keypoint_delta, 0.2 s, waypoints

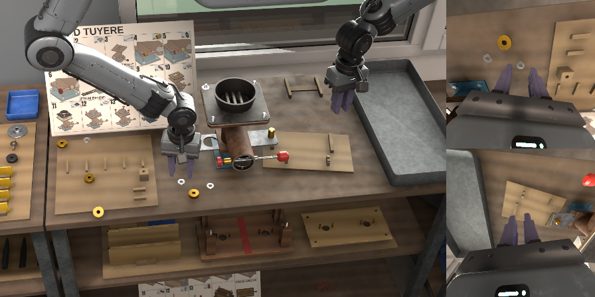R 345 1077 1290, 0 100 0, -91 0 -41, 18. L -62 1231 1192, 0 100 0, -99 0 11, 36. Base. Camera 2075, 3 69 72, 100 -4 0

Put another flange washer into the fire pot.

L500519502508500497492500500 B500500500
